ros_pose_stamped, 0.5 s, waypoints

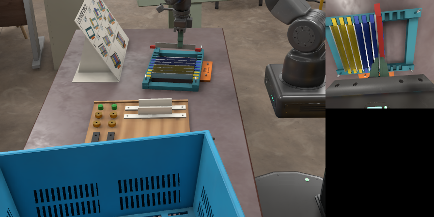R 485 -330 112, 4 0 -100, -12 -99 0, 2. Base. Camera 516 1531 951, 2 -85 -53, -100 -1 -2
pose: {position: {x: 0.4851, y: -0.3300, z: 0.1121}, orientation: {x: -0.998, y: 0.060, z: -0.018, w: 0.000}}
gripper: {position: 0.0022}
base: {forward: 0.0000, left: 0.0000, turn_left: 0.000}

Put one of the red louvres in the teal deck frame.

pose: {position: {x: 0.4814, y: -0.3579, z: 0.0744}, orientation: {x: -0.998, y: 0.063, z: -0.020, w: -0.002}}
gripper: {position: 0.0002}
base: {forward: -0.0002, left: 0.0000, turn_left: 0.000}
